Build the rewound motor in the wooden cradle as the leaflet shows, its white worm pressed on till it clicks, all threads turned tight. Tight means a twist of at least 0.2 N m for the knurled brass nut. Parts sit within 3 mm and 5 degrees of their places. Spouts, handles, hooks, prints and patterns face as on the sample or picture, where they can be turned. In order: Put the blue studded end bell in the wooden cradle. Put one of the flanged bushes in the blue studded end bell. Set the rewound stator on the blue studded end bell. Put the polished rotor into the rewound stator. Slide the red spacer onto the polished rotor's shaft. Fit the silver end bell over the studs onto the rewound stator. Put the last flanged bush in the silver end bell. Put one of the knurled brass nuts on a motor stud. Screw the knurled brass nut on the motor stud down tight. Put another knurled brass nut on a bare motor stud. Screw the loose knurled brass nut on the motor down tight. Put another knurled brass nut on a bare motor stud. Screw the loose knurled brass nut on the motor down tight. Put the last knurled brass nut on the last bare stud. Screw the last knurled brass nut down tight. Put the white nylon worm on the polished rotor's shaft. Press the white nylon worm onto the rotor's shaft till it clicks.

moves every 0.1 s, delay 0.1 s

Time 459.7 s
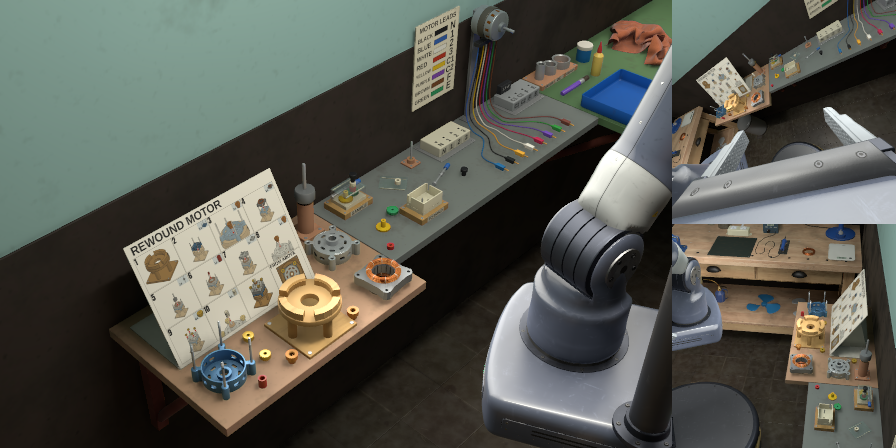C539 R636723578425561526552529581110e629630527

R464517510500474495500
R463517508501473495500
R462518507501471495500
R462518506501470496500
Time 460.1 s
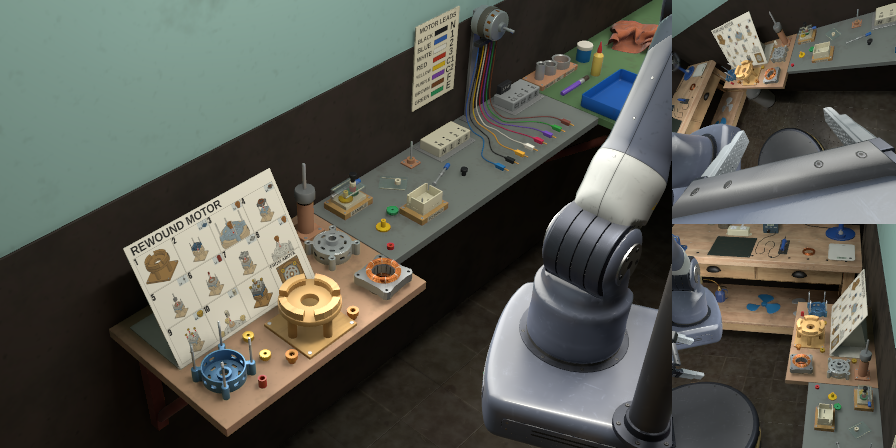C539 R620731581426567495517526595110e624634539

R461518504501469496500
R462518502502468496500
R462518501502467497500
R461518499501466497500
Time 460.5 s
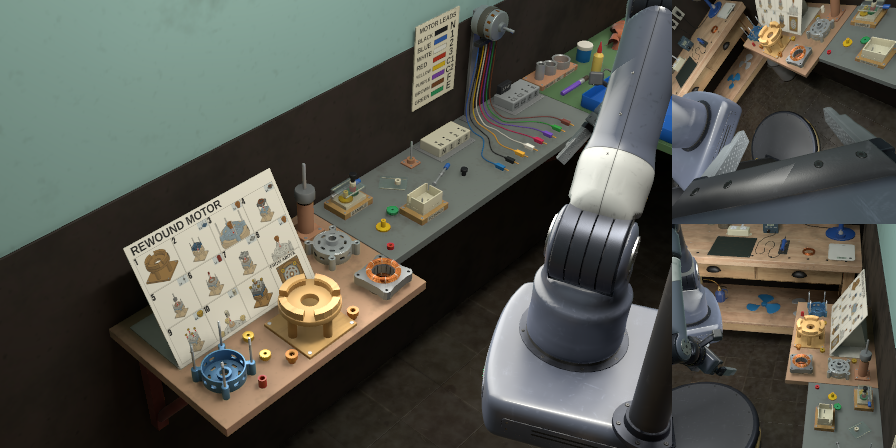C539 R606738583438571466477525594110e616637549

R461517498501465497500
R462517498501465498500
R463517497501465499500
R463517495501464499500
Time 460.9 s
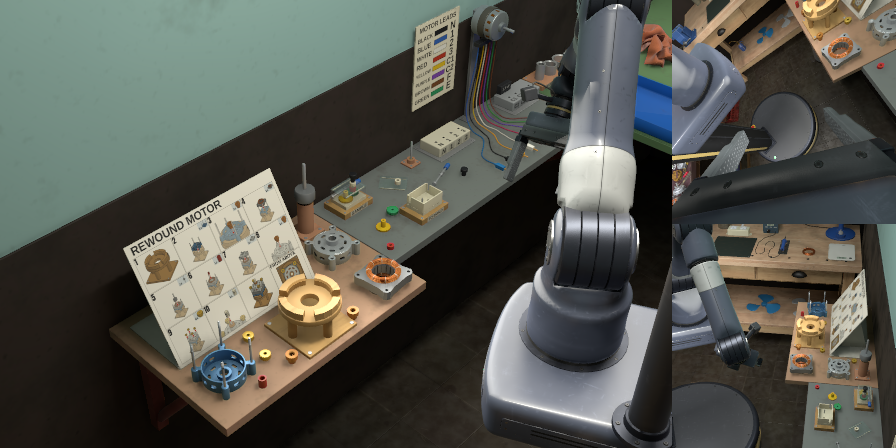C539 R587747582471573439428525564110e596643561

R463516494501464499500
R463515494500464499500
R463514494499464498500
R461514493500465498500
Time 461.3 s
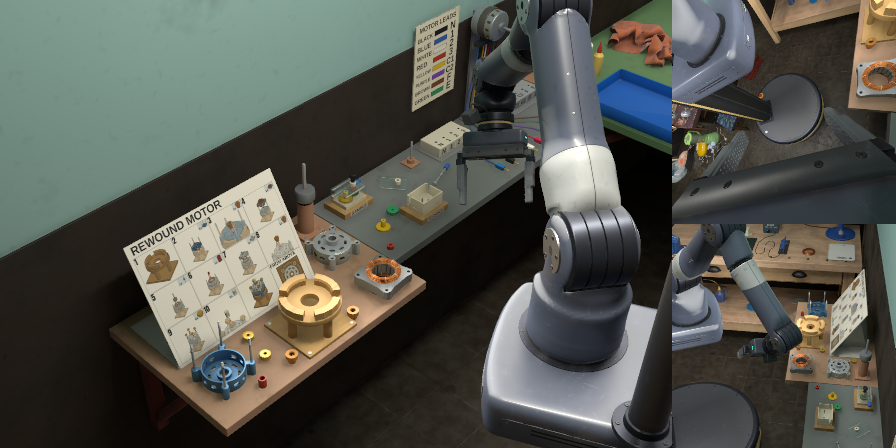C539 R571754580509574433405526516110e575649565

R458515493502468500500
R452517494505471501500
R445518493509476503500
R438518490511480506500
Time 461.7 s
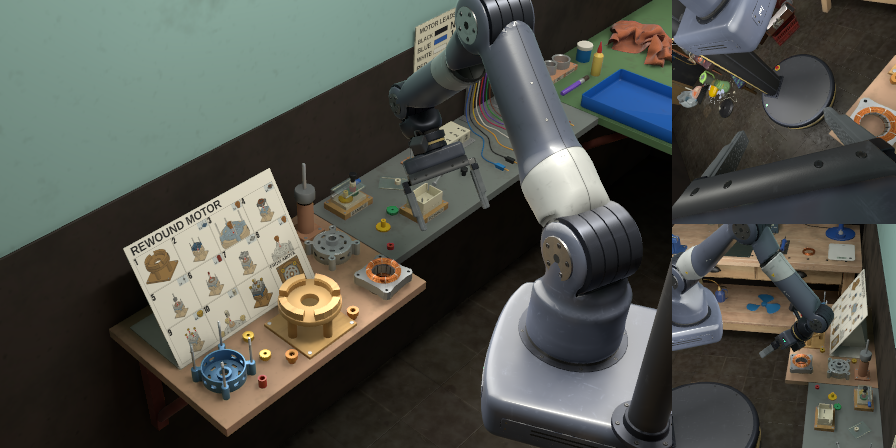C539 R551762578539576448408528472110e554653559

R436518486512483508500
R435517482511484509500
R435514478511484510500
R437511475511485511500
